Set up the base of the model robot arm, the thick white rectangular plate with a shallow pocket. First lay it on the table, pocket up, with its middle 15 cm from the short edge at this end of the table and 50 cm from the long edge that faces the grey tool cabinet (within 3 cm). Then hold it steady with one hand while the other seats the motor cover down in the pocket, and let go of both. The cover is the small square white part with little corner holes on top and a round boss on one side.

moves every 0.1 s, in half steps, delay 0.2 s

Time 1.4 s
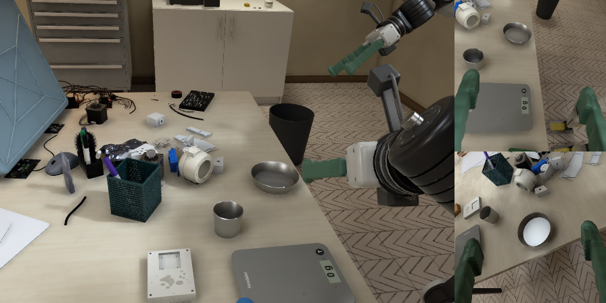C530 R578585510425561474497536593124e708553526 L549577371505557582600491500124e609528271

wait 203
R491498496
R479494491503500501500
R463490484505498502500
R447486475507496501500
R429480466509496500500
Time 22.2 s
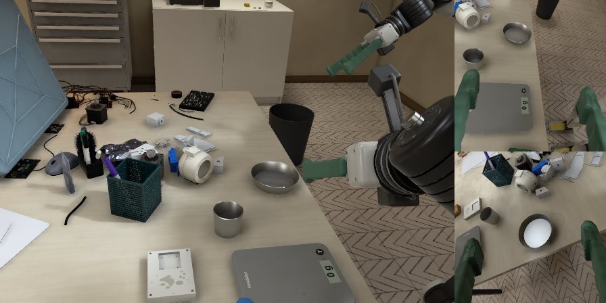C530 R575584509425561475497535594124e705554527 L549577371505557582600491500124e609528271

R417476462510496501500
R408476457510496501500
R407476456510496501500
R413476455510496501500
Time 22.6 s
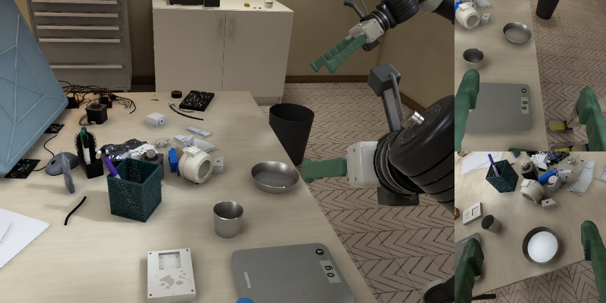C530 R560580502425562477494529596124e685556539 L549577371505557582600491500124e609528271

R422478454510496501500
R436482455508496502500e387476519
R450488455505496502500
R457492455504498500500e413472507
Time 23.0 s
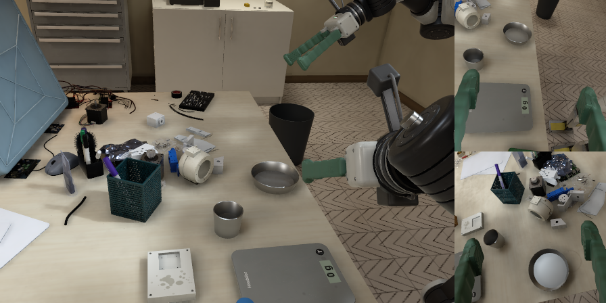C530 R541575492425563480491521597124e654551551 L549577371505557582600491500124e609528271

R460492453503498501500e416468505
R464494451503498501500e423482493
R469498449503498501500e427502476
R468496447503496501500e429516462
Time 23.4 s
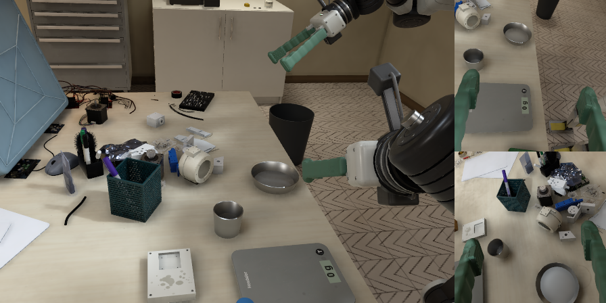C530 R531573483425563481490517598124e633545553 L549577371505557582600491500124e609528271

R467500441
R465498433503498501500
R461498426504498500500
R455498415504498500500
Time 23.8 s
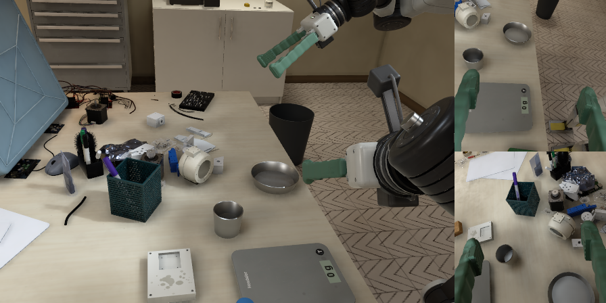C530 R522572470425563481488515598124e616548545 L549577371505557582600491500124e609528271

R449498405504498500500e408506412
R450498402505498502500e407478423
R449496405505498502500e411458435
R450498406504498500500e418452435
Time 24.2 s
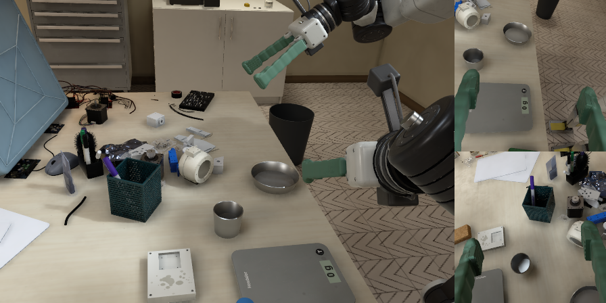C530 R512572451425564482487512598124e596552527 L549577371505557582600491500124e609528271

R449498405504498500500e431464426
R449500405504498500500
R451500404503498501500
R451498404504496503500e470498416
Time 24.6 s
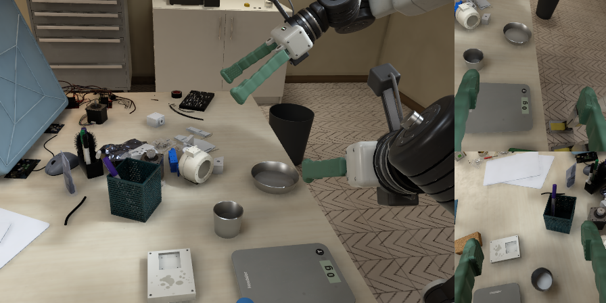C530 R500571430425564484485507599124e578543511 L549577371505557582600491500124e609528271

R450498406505496502500e470490418
R451498408
R454496413501498502500
R465500428503498501500
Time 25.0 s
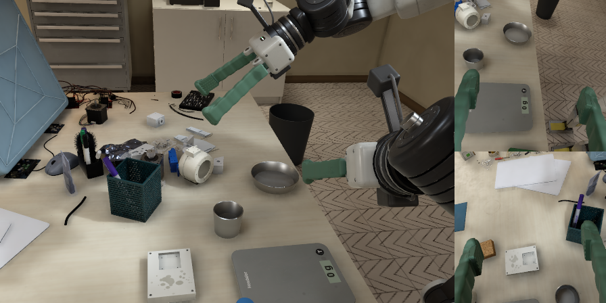C530 R489571409425565486483502599124e569541491 L549577371505557582600491500124e609528271

R472500445501498502500
R481500462
R488502479498498501500
hold
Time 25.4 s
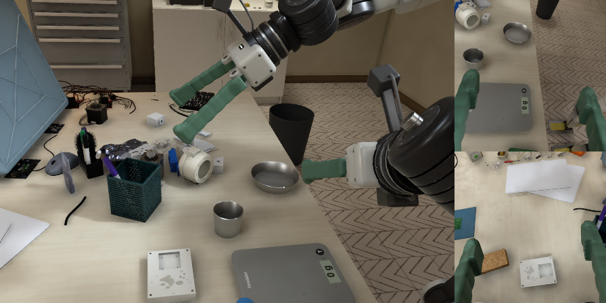C530 R480571392425565487482500598124e564534476 L549577371505557582600491500124e609528271

R499500498500500500500
hold
hold
hold
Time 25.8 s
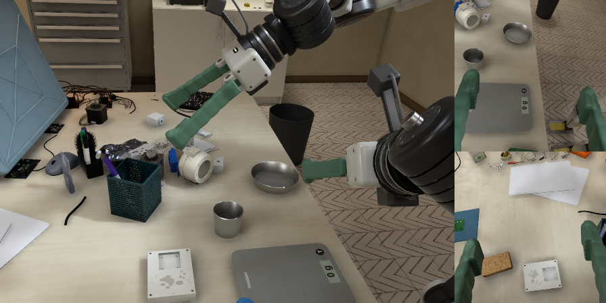C530 R478571390425564486482500598124e563533474 L549577371505557582600491500124e609528271

hold
R500504500 L500498500
R500508500
R500512500e497512502 Le498508497
R500516500e494518501 Le496514493
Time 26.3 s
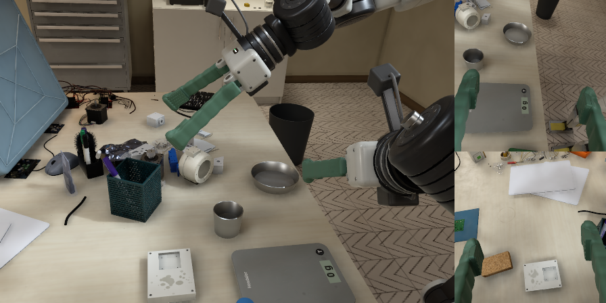C530 R478571389425564486482500598124e563533474 L549577371505557582600491500124e609528271

R501520502e494522501 L500500500e495516491
R500514500e494522501 Le493514492
R502522499e493528499 Le493518492
R500524500e493532499 L500498500e493520492
